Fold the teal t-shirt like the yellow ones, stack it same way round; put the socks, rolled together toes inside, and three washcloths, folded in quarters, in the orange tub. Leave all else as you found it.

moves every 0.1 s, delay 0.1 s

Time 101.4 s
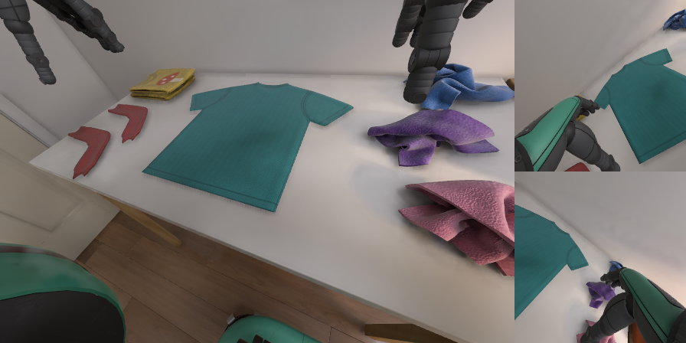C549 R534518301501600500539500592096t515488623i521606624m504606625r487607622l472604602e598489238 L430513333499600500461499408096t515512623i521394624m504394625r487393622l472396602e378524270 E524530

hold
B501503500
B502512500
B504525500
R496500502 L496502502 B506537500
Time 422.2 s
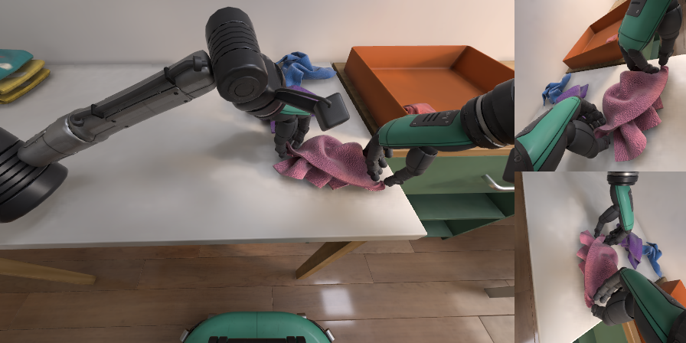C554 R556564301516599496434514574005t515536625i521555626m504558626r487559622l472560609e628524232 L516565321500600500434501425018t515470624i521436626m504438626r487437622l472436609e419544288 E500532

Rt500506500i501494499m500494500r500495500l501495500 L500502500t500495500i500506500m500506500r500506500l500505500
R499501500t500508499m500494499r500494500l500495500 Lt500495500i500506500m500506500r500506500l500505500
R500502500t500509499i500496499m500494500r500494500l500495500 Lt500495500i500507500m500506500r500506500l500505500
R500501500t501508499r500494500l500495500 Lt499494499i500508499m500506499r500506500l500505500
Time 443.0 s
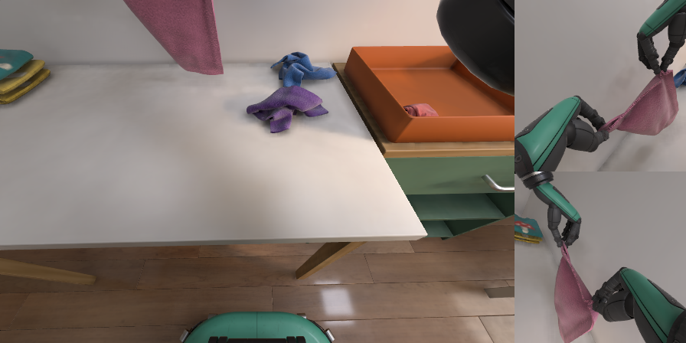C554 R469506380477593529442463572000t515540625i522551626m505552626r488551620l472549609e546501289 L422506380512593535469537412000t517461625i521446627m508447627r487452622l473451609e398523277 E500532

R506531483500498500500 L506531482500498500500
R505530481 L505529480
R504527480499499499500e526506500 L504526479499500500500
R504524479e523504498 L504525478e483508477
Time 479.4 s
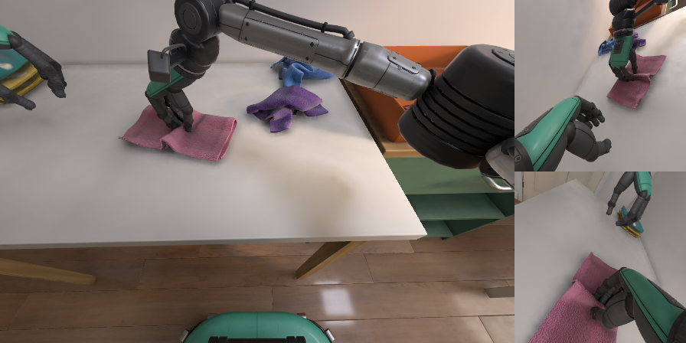C554 R457564335500600500403500526012t515530625i521557626m504558626r487554622l472557609e556526295 L404542330502600503434503425032t515477625i521430625m504430625r488429622l472428609e375507231 E500532

R501502500t500502499i500497499m500494499r500495500l500495500
R501503500m500493499l500495500
Rt501514496i499491497m500496498
Rt502528492i498484495m500494497
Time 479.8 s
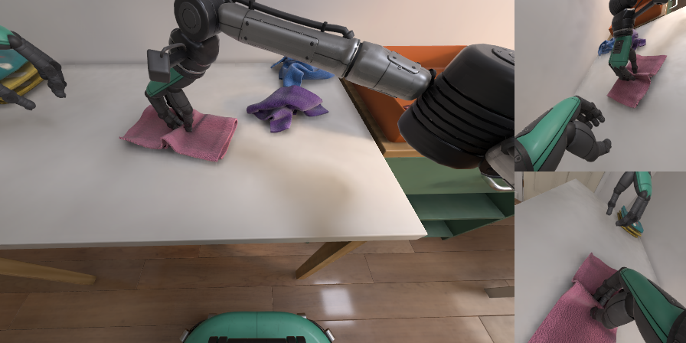C554 R457564335500600500403500526010t515529625i522555626m504553626r487547622l472550609e556526295 L404543330502600503434503425032t515477625i521430625m504430625r488429622l472428609e375507231 E500532

Rt504539484i498478491m501491494
Rt504539482i498477490
Ri498477489m501489494
hold
hold
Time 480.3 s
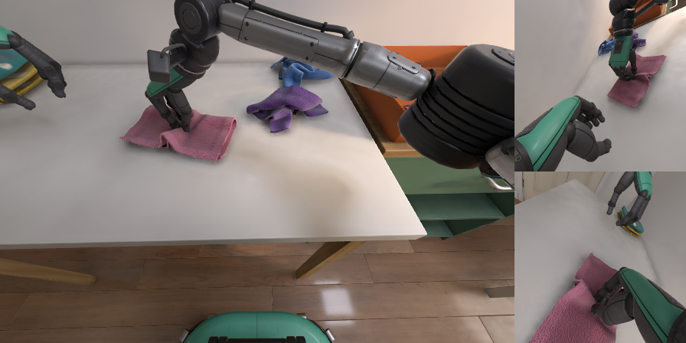C554 R457564335500600500403500526003t515535625i520553626m505554626r487548622l472549609e556526295 L404542330502600503434503425032t515477625i521430625m504430625r488429622l472428609e375507231 E500532

hold
hold
hold
hold
hold
hold
hold
hold
R500503500
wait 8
R500496500
R500492500
R500487500
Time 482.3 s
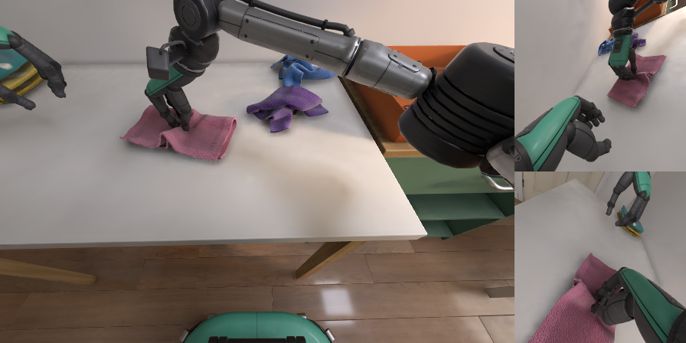C554 R457564335500600500403500526003t516536625i522553626m505554626r487548622l472549609e556526295 L404542330502600503434503425032t515477625i521430625m504430625r488429622l472428609e375507231 E500532

R500484499
R501480499
R501478500500501500500m500488494
R501477500
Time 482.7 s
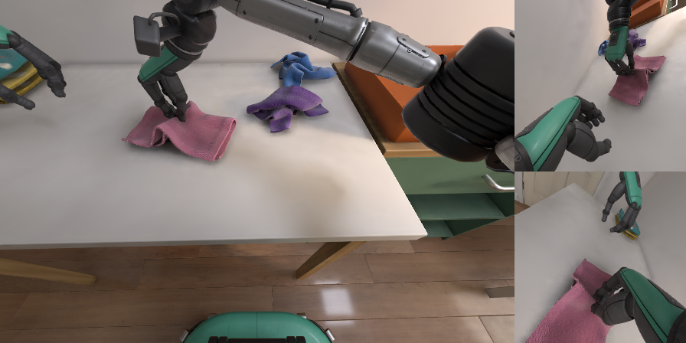C554 R458556335500600500403500526003t516536625i522553627m505554626r487548622l472549609e555523295 L404542330502600503434503425032t515477625i521430625m504430625r488429622l472428609e375507231 E500532

R502476500500501501500
R504474500501504503500
R506473501502507504500t504537481e512486498
R508472500502508505500
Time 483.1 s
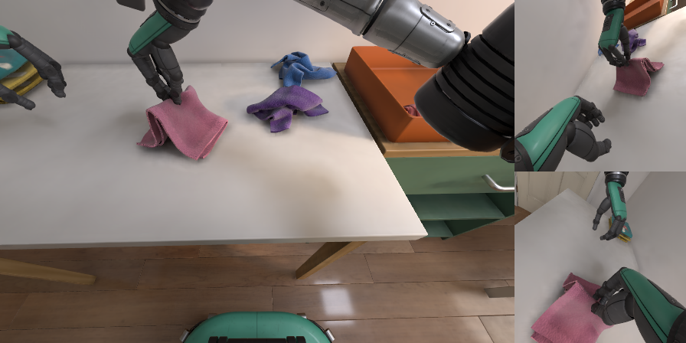C554 R459546336497600501405497531003t516536625i522553627m503554626r487548622l472549609e556519294 L404542330502600502434503425032t515477625i521430625m504430625r488429622l472428609e375507231 E500532

R510472501502508505500t504537482
R512473501502507505500
R513474501502508505500
R514477501502509505500
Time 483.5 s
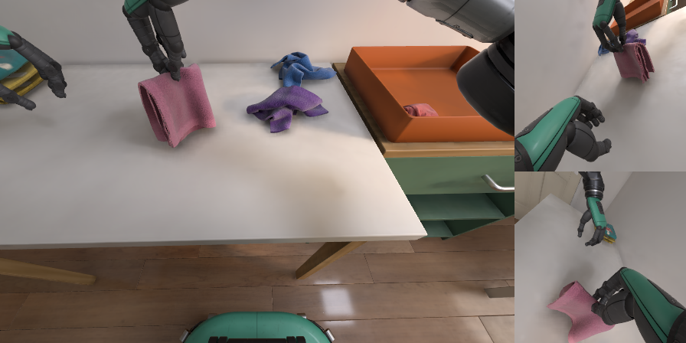C554 R463534336490599505409489541002t516537625i522554627m503554626r487548622l472549609e563514293 L404543330502600502434503425032t515477625i521430625m504430625r488429622l472428609e375507231 E500532

R515480501503510505500
R516482502503512505500
R517483502503513505500e521490493
R518486502504512504500e521489492
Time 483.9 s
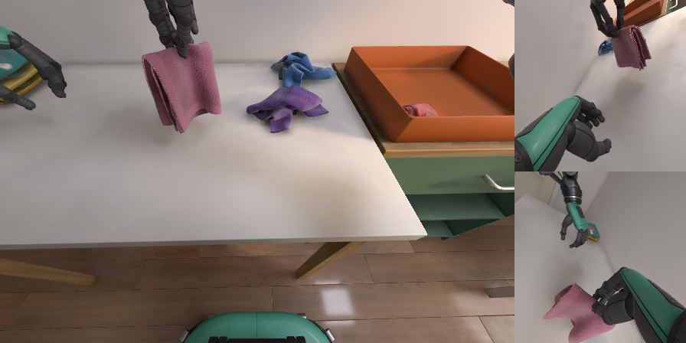C554 R468526337485598510417482553002t515537624i522554627m503554626r487548622l472549609e571511291 L404543330502600502434503425032t515477625i521430625m504430625r488429622l472428609e375507231 E500532

R518487502504511504500
R517489502503510504500
R516491502503509504500
R514493502502508503500
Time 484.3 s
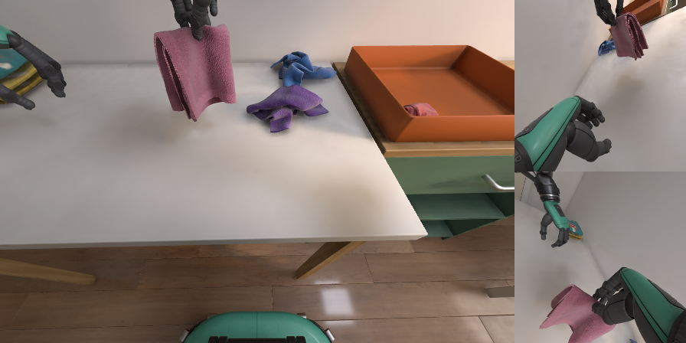C554 R476520338481596518428473564002t515537624i522554627m503555626r487549622l472549609e579507288 L404542330502600502434503425032t515477625i521430625m504430625r488429622l472428609e375507231 E500532

R512495501502507502500
R507497500
R502499500
R500499500
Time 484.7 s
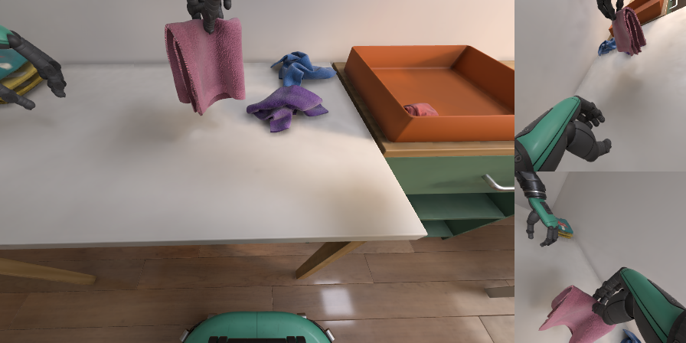C554 R481518339479595523436469570002t515537624i522554627m503555627r487549622l472549609e583507286 L404542330502600503434503425032t515477625i521430625m504430625r488429622l472428609e375507231 E500532

hold
hold
hold
hold
